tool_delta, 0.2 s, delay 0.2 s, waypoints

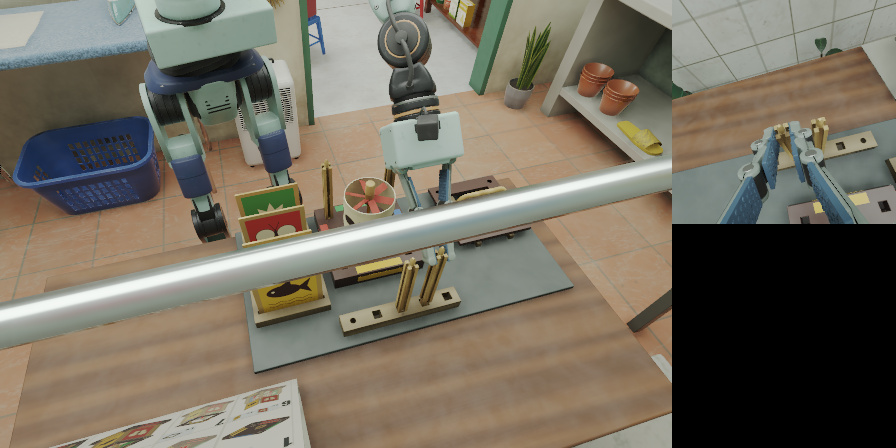R 140 461 330, 18 73 -66, -96 0 -26, 15. Camera 1434, -1 77 63, 100 1 0

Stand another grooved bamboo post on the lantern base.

R506496445500499499485
